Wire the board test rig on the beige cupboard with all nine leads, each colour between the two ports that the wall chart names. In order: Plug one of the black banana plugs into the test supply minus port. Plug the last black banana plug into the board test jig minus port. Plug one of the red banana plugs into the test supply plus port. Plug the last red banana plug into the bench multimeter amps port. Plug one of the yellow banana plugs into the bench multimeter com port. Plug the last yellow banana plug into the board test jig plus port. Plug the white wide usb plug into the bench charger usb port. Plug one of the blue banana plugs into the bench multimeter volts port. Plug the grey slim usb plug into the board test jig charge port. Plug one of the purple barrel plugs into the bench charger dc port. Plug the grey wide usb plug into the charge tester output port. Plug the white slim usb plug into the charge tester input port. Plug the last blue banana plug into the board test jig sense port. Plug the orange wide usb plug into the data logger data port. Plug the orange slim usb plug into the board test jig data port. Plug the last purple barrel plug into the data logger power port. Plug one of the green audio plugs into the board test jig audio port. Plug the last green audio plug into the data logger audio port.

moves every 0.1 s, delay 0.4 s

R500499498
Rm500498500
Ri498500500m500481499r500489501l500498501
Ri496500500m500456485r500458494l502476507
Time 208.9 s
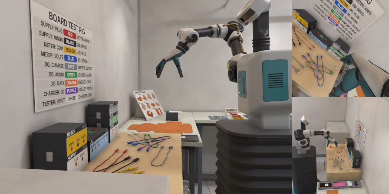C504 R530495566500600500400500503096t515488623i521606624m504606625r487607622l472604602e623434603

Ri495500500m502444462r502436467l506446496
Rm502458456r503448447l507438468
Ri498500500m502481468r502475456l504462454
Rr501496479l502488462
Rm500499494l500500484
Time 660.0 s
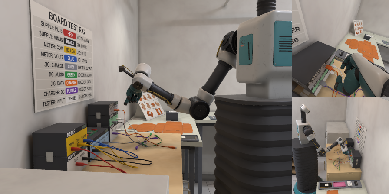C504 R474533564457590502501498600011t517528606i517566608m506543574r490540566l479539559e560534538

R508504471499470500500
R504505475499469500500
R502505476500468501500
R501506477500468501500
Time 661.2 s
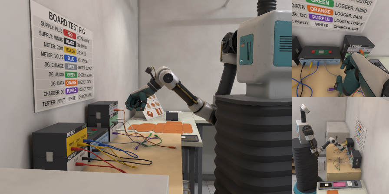C504 R486537527478590463414499551011t517528606i517566608m506543574r490540566l479539559e582542533

R515513489499468500500
R516514492499469499500
R517514494499469499500
R517514495500469500500
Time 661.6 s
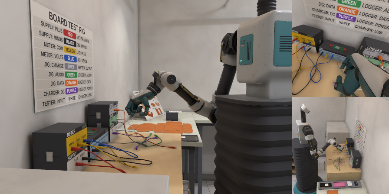C504 R490542521494590457401500513011t517528606i517566608m506543574r490540566l479539559e585541547

R518514496500469500500
R518515497500469500500
R518515498500469499500
R519515500500469499500
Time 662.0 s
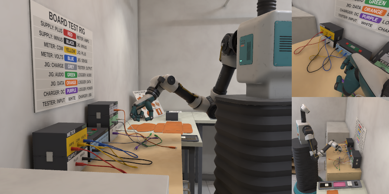C504 R497548518512590458404500472011t517528606i517566608m506543574r490540566l479539559e586536562

R521516502500469500500
R527521507500470500500
R532526512500474500500
R535528518500481499500
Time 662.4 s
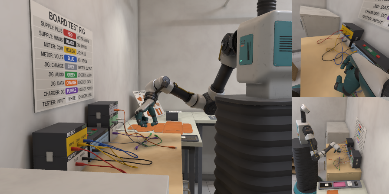C504 R504554517528590466423500436011t517528606i517566608m506543574r490540566l479539559e584532569

R533527520500487500500
R526521517500492500500
R518515512500494500500
R509507506
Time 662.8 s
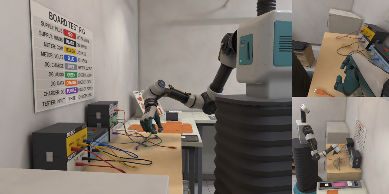C504 R515563521538590479451500413011t517528606i517566608m506543574r490540566l479539559e583531570

R503502501500498500500
hold
hold
hold
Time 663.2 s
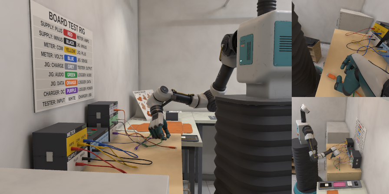C504 R524571528540590483461500408011t517528606i517566608m506543574r490540566l479539559e589529576

hold
hold
hold
R499499499
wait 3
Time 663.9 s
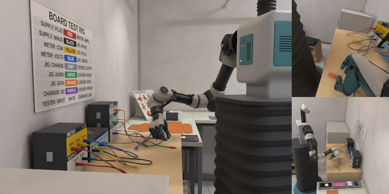C504 R524571528540590483462500408011t517528606i517566608m506543574r490540566l479539559e589529576

R505507498500502500500
R510516497500504500500
R513522496500504500500
R511521496501503500500
R508517497501502500500
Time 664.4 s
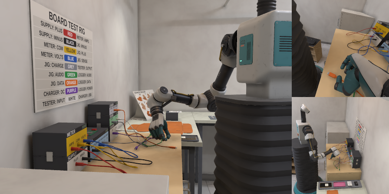C504 R524571528540590483462500408011t517528606i517566608m506543574r490540566l479539559e589529576

R504512498
R502506499
hold
R501503499
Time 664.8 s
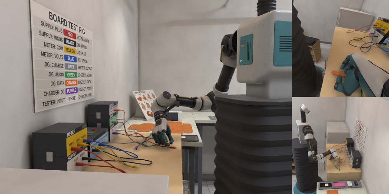C504 R528578527540590481458500409011t517528606i517566608m506543574r490540566l479539559e594530574

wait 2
Rt500504501i501496501
hold
Ri500495501
Rt499503500i500495500
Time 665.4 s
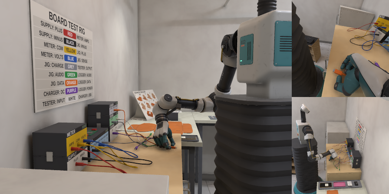C504 R529580527539590481457500410011t518528606i518565607m506543574r490540566l479539559e596531573

Ri500495500
R501503500500500499500t499499500i500495500
Rt499497501i500496501
Rt499500500i500499500
Rt500505499i501497499m500500499r500500499l500500499
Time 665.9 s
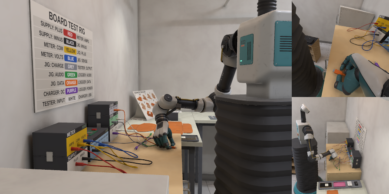C504 R529580526539590481457500410006t518532606i518561608m506543574r490540566l479539559e596531573

Rt500509497i501495497m500500497r500500497l500500497
Rt500509497i501493497l501500497
Rt500509496i501492496m500500497r500500497
Rm500500497r500500497l501501498
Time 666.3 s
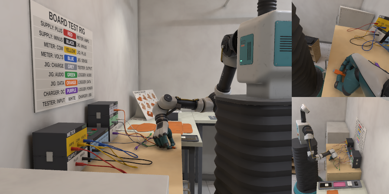C504 R529580526539590481457500410004t518531606i519557607m506543574r490540566l479539559e596531573

Rm500500497l500500498
hold
Rt500508496m500500497r500500497l500500498
R501499500
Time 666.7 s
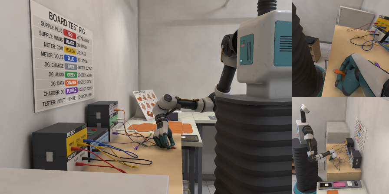C504 R529581526539590481457500410002t518534606i519557607m506543571r490540563l479539557e596531573

R501496500
R501492500i502491496m500500497r500501498l500501498
R500487499t500506497i502492496
R500483499t500503498i501495497m500501498
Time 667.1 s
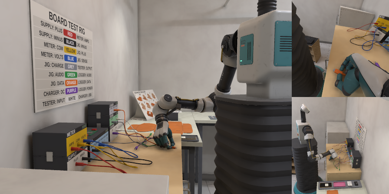C504 R529581526539590481457499410002t519534606i518558607m506543567r490540559l479540554e596531573

R498481498t500503499i500496498r499501499l500501499
R489479495500502500500
R477476492500503500500r499502499
R465470489500506500500r500501500
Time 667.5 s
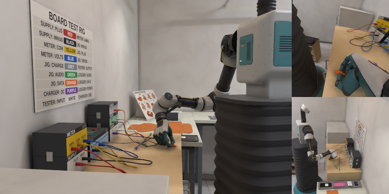C504 R529578527540590481457500410001t518534606i519557608m506544564r490541557l479541552e596530575

R458466489500509500500
R460469492500517500500
R466477497500524500500
R474484501500530500500i501495497
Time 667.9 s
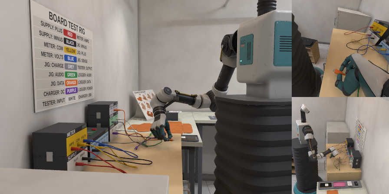C504 R524570525539590480454500411002t518534606i518558608m506544563r490542556l478542551e592529576

R479487503500532500500t500504498i501494497
R482489503500532500500t500505497i501493496r500501499
R482490503500532501500t500506497
R482492504500531501500t501507496i502492495m500501499
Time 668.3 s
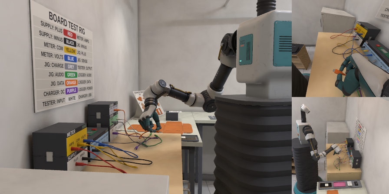C504 R509560523534590472435500424002t518534606i518558608m506544563r490543557l478542551e584529574

R482493504500532501500t501508496i502491495
R481494505500532500500
R482496505500532500500t500509496i501490495
R482499506501531500500
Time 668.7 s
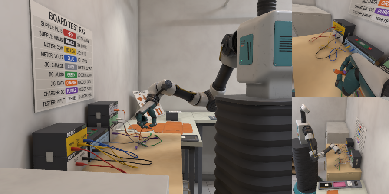C504 R501556524519590460410500457002t518534606i518557608m506544563r490543556l478542551e588529576

R482502506501531500500
R483505506501531500500
R483508506501532500500
R485510507501532500500
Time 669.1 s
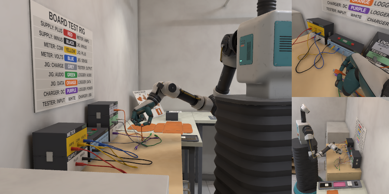C504 R494554526501590455400500497002t518534606i518557608m506545562r490543556l478542551e592534568

R485511507501532499500
R485512506501532499500
R485513505501532499500
R485513504501532500500
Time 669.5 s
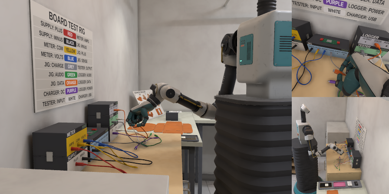C504 R486556529484590459407500537002t518534606i518557608m506545562r490543556l478542551e593541550

R485512504501531500500
R485512502501531500500
R485512502500531500500
R485512501500532500500
